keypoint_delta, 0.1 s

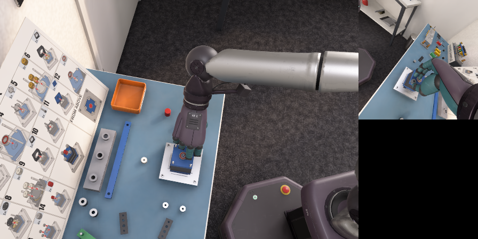R 83 803 300, 0 100 0, -16 0 -99, 17, tips 15 31 124, 24 63 126, 6 63 126, -10 40 62, -21 39 56. Base. Camera 925, 5 91 42, 100 -6 0

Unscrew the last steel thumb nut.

R501500501524501489473500508t500500500i500499500m500500500r500500502l500501503 B500500500
